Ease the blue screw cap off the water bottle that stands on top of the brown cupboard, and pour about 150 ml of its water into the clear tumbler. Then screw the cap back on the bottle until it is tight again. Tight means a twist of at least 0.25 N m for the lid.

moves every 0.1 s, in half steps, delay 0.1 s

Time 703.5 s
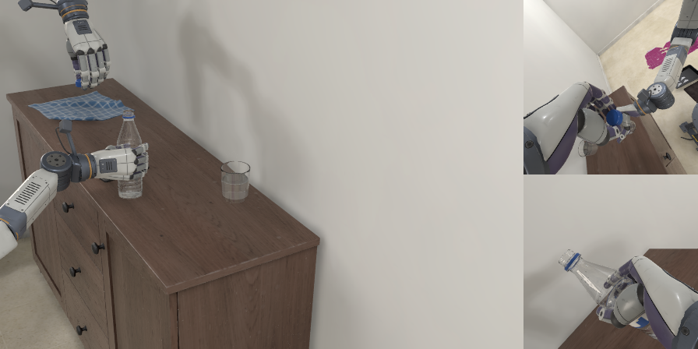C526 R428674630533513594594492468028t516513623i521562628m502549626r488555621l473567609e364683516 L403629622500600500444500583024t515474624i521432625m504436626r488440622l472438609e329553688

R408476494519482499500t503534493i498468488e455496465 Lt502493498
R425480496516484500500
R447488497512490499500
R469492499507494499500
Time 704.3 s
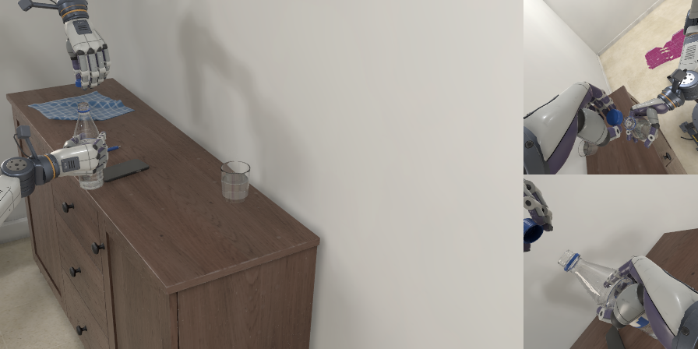C526 R405667629518497598598495482028t516513623i522563628m502549626r488554621l473567609e353682508 L403629622500600500444500583024t516474624i521432625m504436626r488440622l472438609e329553688

L497510501
L496522500
L496536500
L497540501
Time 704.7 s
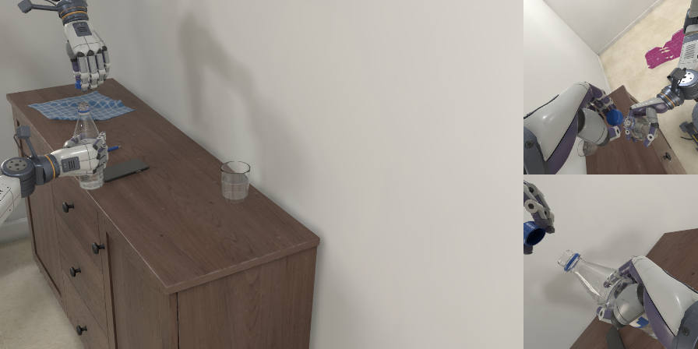C526 R405667629518497598598495482028t516513623i522563628m502549626r488554621l473567609e354682508 L402630622500600500444500583024t516474624i521432625m504436626r488440622l472438609e329554688

L499538502
L500532500
L500524500
L500520500
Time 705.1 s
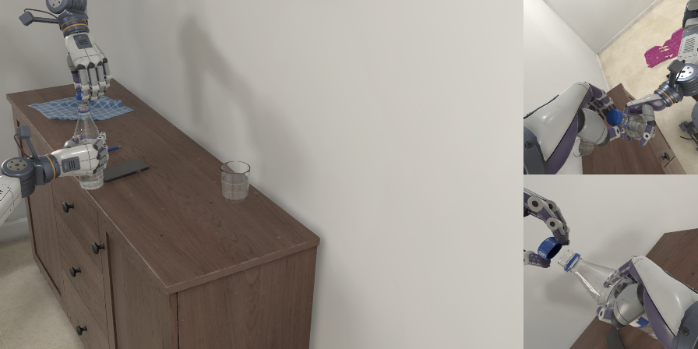C526 R405667629518497598598495482028t516513623i522563628m502549626r488554621l473567609e354682508 L402637622500600500444500583024t516474624i521432625m504436626r488440622l472438609e331556688

L500516500
L500512500
L500510500
Rt504534493i497466487 L500508500
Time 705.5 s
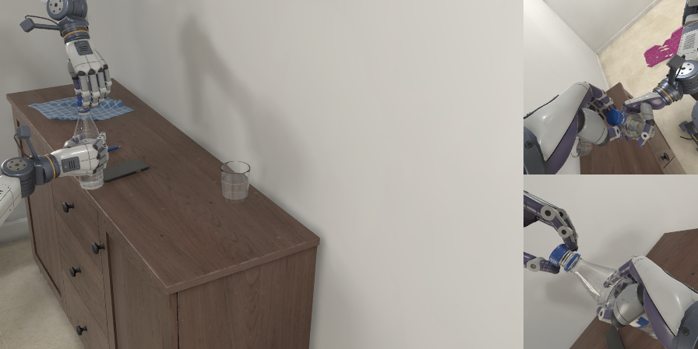C526 R405667629518497598598495482028t516513623i522563628m502549626r488554621l473567609e354682508 L402641622500600500444500583024t516474624i521432625m504436626r488440622l472438609e332557688

L498506499500508500500
L498504499500522500500
L500504500500546500500
L500504500500568500500
